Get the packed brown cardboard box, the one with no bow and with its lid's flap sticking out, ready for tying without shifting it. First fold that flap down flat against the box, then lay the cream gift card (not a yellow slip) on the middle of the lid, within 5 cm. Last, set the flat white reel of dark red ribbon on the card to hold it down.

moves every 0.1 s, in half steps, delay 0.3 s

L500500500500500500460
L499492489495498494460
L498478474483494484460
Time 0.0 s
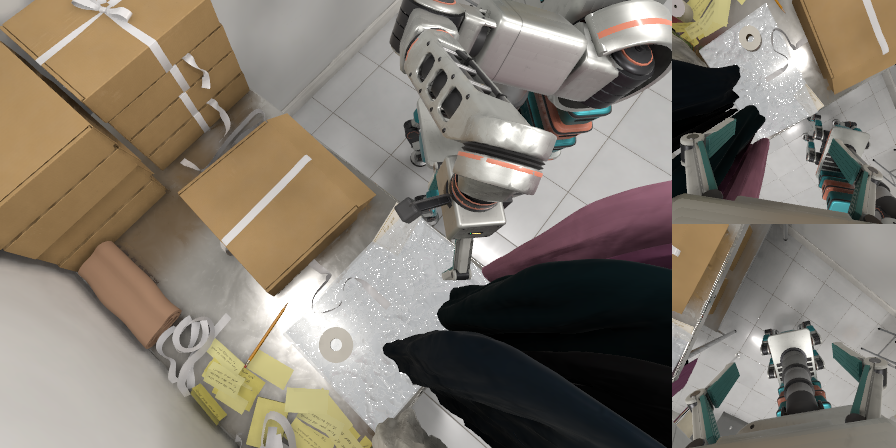C572 R540656433500600500493500600144e526602515 L536651294500600499493500600144e529621370

L497460457467490465460
L494446443452484448460
L493440441439480432460
L494438447431476420460
L497442463430472412460
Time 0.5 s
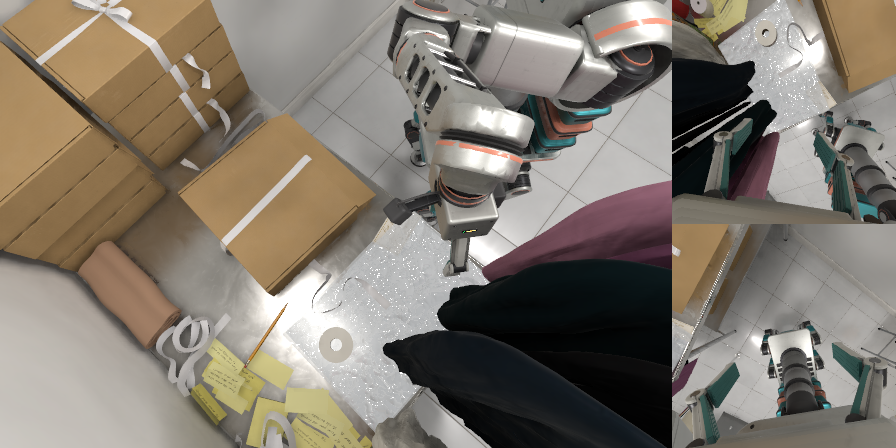C572 R540656433500600500493500600144e526602515 L535645287518597484489518598089e527628368

L499446480428470408460
L505450497431468405466
L509452513432466404500
L511450530435462405500
L511446548436456407500
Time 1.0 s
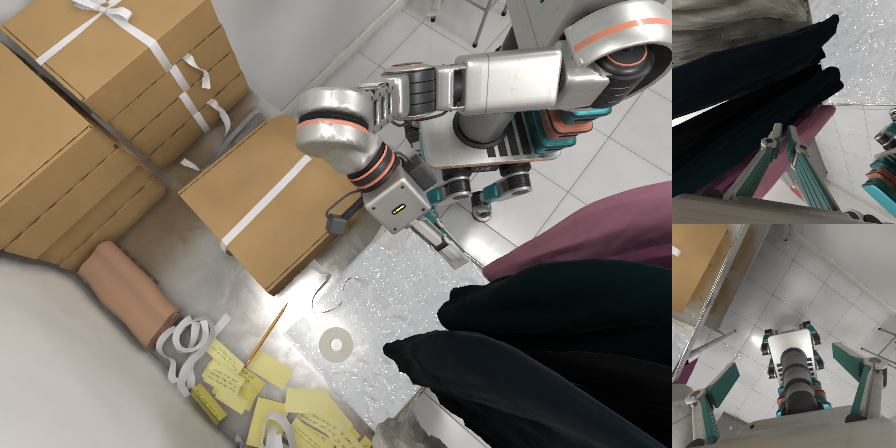C572 R540656433500600500493500600144e526602515 L535633280575548454501569573000e526656360

L508444565440450409500
L501444582443444412500
L491448598448438421500
L482452612450432431500
L470460624452428443500
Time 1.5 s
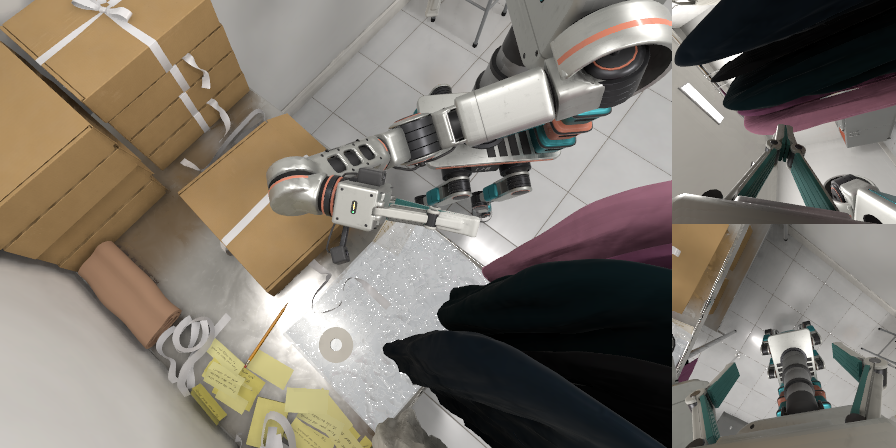C572 R540656433500600500493500600144e526602515 L537621290593469479537583542000e534682349

L461468633451422455500
L451480640449420469500
L443496646443422484500
L439514648440428501500
L440528646438436515500
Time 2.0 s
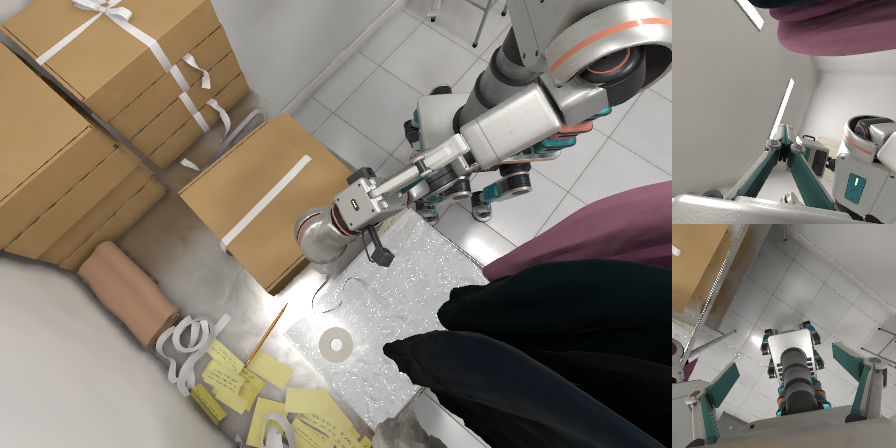C572 R540656432500600500493500600144e526602515 L531612317566438541550578537000e545694336

L446542634438448528500
L453552621440462536500
L461560606443474542500
L468568594446484545500
L474572582450492547500
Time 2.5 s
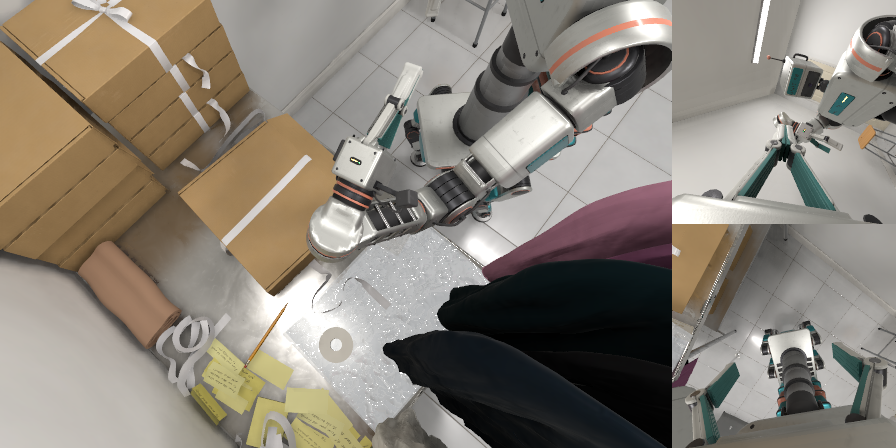C572 R540656432500600500493500600144e526602515 L518618348543472586527595517000e551688320

L478576573451500549500
L484582562454508552500
L486586554454514552500e506420457
L489594546455522553500e505418464
L486600540456528555500
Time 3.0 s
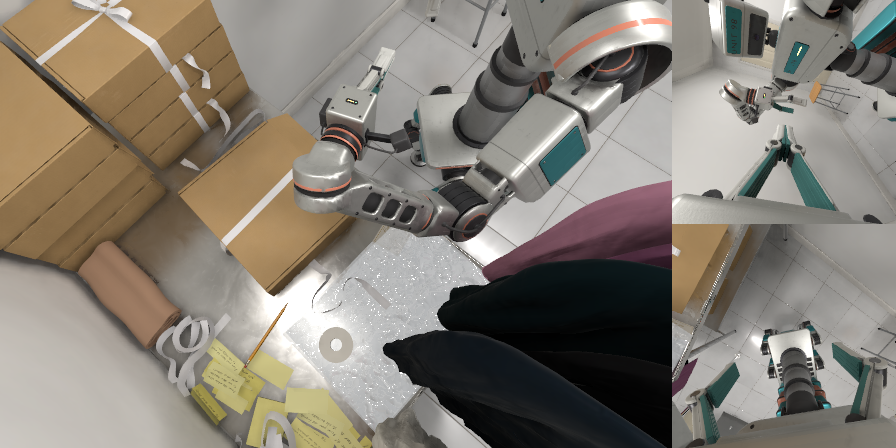C572 R540656433500600500493500600144e526602515 L512636367540525588489597478000e552674309

L485608537456536560500
L479614530455542562500
L474618524452552566500
L470622515451562569500
L463620507451574569500
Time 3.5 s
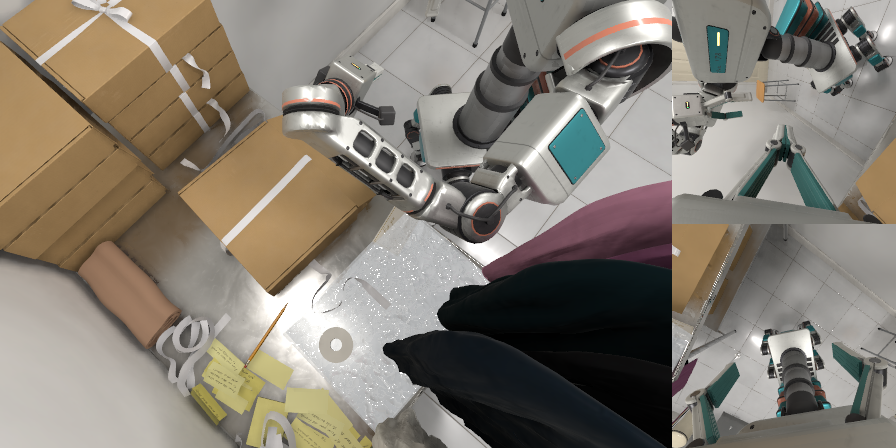C572 R540656433500600500493500600144e526602515 L509657375540564566447575459000e550658305

L455616495451582567500
L448606485451588562500e476460528
L442596477452592557500e480470523
L439588477454596552500e484478521
L437584477457600544500e488486517
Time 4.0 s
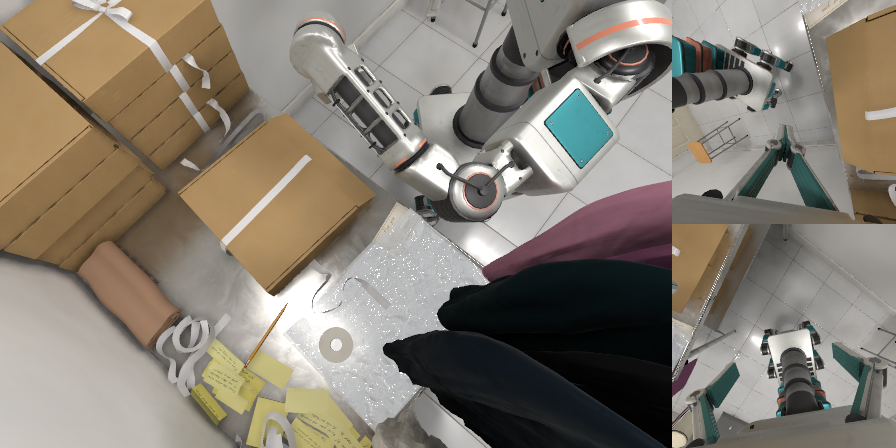C572 R540656433500600500493500600144e526602515 L501683377521596518404524485000e545646310

L445578483461596535500e492496511
L456574484466586526500e497508504
L469564486474570520500
L479548490482552513500
L491532495490534507500
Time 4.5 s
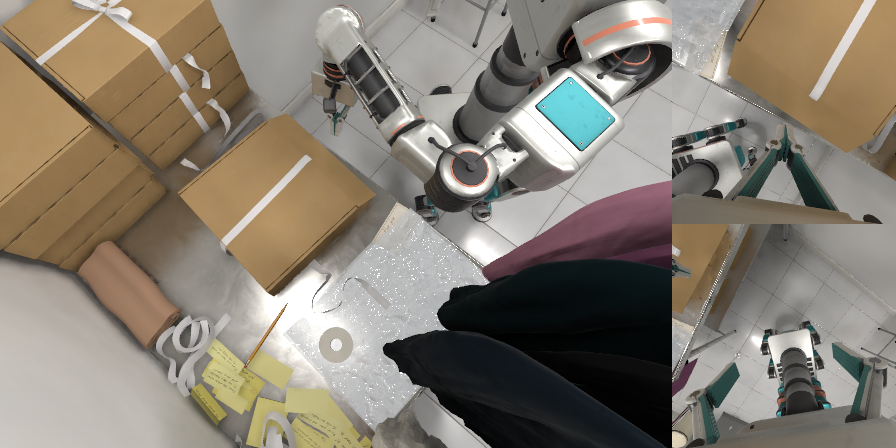C572 R540656433500600500493500600144e526602515 L488702372489598482415500552000e542644313

L495516498495516503500
L497506499
hold
hold
L495518494
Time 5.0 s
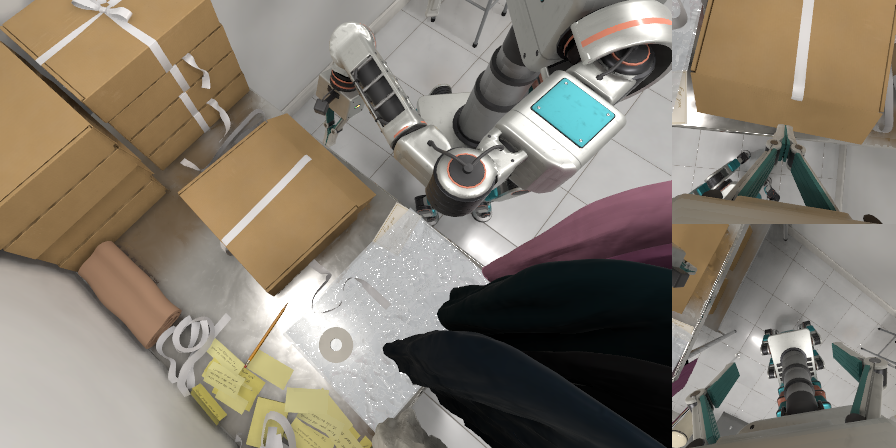C572 R540656433500600500493500600144e526602515 L485708371478595478430501572000e543646312

L488538488
L485552483
L482552482
L482548482
L480542481
L479538479
